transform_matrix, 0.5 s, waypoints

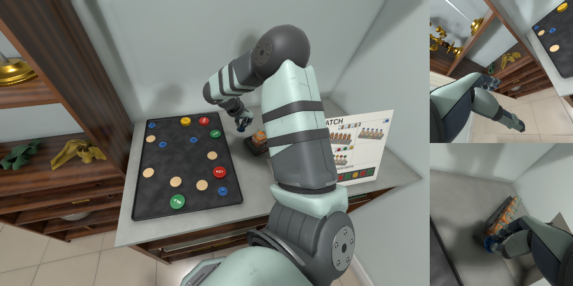R 449 -465 156, 0 1 -100, -20 -98 -1, 5, tips 13 28 104, 20 45 106, 6 47 105, -9 35 50. L 380 229 321, 0 0 -100, -100 0 0, 81, tips 13 10 103, 18 -89 104, 3 -89 105, -11 -90 102. Base. Head -39 49. Camera 115 -49 640, 51 -41 -75, -63 -78 0
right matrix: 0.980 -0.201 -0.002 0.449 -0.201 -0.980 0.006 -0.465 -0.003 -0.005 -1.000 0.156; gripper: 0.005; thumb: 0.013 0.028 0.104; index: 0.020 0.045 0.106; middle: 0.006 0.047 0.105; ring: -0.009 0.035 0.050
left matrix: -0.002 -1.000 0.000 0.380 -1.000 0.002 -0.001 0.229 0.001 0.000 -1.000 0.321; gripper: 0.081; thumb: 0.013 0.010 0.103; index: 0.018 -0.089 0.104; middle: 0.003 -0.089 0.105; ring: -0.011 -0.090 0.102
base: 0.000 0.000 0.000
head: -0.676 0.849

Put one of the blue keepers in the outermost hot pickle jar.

right matrix: 0.849 -0.528 -0.006 0.406 -0.528 -0.850 0.004 -0.543 -0.007 0.000 -1.000 0.176; gripper: 0.000; thumb: 0.015 0.034 0.103; index: 0.019 0.041 0.105; middle: 0.005 0.043 0.103; ring: -0.009 0.035 0.051
left matrix: -0.002 -1.000 0.001 0.380 -1.000 0.002 -0.001 0.228 0.001 -0.001 -1.000 0.321
head: -0.674 0.849
